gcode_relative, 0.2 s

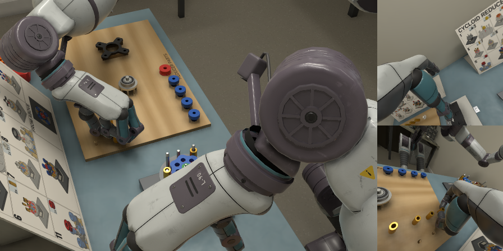R 705 -139 818, -8 7 -99, -71 70 10, 0, tips 24 44 133, 27 71 135, 9 54 84. L 734 276 1047, 0 0 -100, -100 0 0, 119, tips 22 14 152, 30 -130 154, 6 -130 154. Camera 824 529 1538, -27 -65 -72, -93 37 1

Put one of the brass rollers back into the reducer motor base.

T1 G91 G1 X0.0 Y0.0 Z2.9 A0.0 B0.0 C0.0 S0.3
T1 M100 (middle) 0.0 0.1 -2.6
